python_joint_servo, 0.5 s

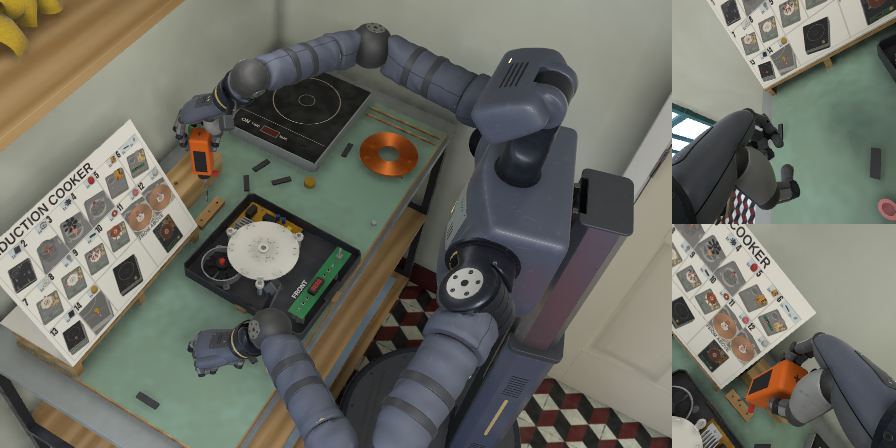R joints 89 25 -80 81 59 -76 52, 671 -82 1113, 0 -1 -100, 100 9 0, 36, tips 13 20 124, 23 70 125, 5 72 126, -10 43 56, -22 42 51. L joints 58 73 -73 122 42 -63 62, 492 311 963, 0 0 -100, -100 -7 0, 14, tips 18 -26 107, 17 -67 108, 6 -44 74, -10 -40 66, -21 -39 59. Torso joints 757. Base. Camera 209 910 2253, 9 -61 -79, -96 -25 8
right.servo_j([1.558, 0.434, -1.393, 1.412, 1.023, -1.330, 0.903])
right.gripper.move(0.036)
right.move_thumb(0.013, 0.020, 0.124)
right.move_index(0.023, 0.070, 0.125)
right.move_middle(0.005, 0.072, 0.126)
right.move_ring(-0.010, 0.043, 0.056)
right.move_little(-0.022, 0.042, 0.051)
left.servo_j([1.007, 1.281, -1.274, 2.135, 0.742, -1.093, 1.088])
left.gripper.move(0.014)
left.move_thumb(0.018, -0.026, 0.107)
left.move_index(0.017, -0.067, 0.108)
left.move_middle(0.006, -0.044, 0.074)
left.move_ring(-0.010, -0.040, 0.066)
left.move_little(-0.021, -0.039, 0.059)
torso.move(0.757)
base.move(0.000, 0.000, 0.000)

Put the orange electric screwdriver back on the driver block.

right.servo_j([1.593, 0.255, -1.420, 0.937, 0.974, -1.311, 0.930])
right.gripper.move(0.021)
right.move_thumb(0.018, 0.060, 0.109)
right.move_index(0.022, 0.050, 0.119)
right.move_middle(0.005, 0.051, 0.117)
right.move_ring(-0.010, 0.043, 0.055)
right.move_little(-0.021, 0.041, 0.051)
left.servo_j([1.007, 1.284, -1.274, 2.137, 0.742, -1.091, 1.088])
left.move_thumb(0.017, -0.026, 0.107)
left.move_index(0.018, -0.067, 0.108)
left.move_little(-0.021, -0.039, 0.060)
